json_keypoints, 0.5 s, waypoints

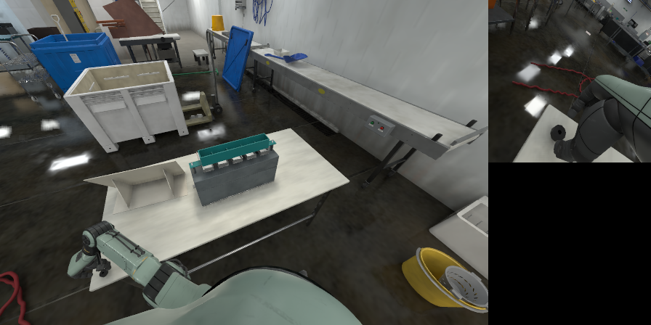R 37 675 51, 0 0 -100, -70 71 0, 30, tips 20 22 149, 20 89 150, 8 53 89, -13 48 80. Base. Head 21 45. Camera 106 30 881, 66 26 -71, 36 -93 0
{"arm": {"points": [36.9, 675.1, 171.2, 54.1, 657.0, 51.2, 19.0, 692.5, 51.1], "thumb": [19.6, 22.1, 148.9], "index": [19.8, 89.4, 150.1], "middle": [8.3, 52.9, 89.4], "ring": [-13.4, 48.4, 79.9]}, "base": [0.0, 0.0, 0.000], "head": [0.374, 0.786]}

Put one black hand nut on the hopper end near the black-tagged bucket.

{"arm": {"points": [37.9, 673.6, 139.3, 54.7, 656.3, 19.2, 19.7, 691.8, 19.5], "thumb": [19.5, 22.3, 148.9], "index": [20.0, 90.1, 149.8], "middle": [8.3, 53.0, 89.4], "ring": [-13.4, 48.4, 80.2]}, "base": [0.0, 0.0, -0.001], "head": [0.390, 0.786]}
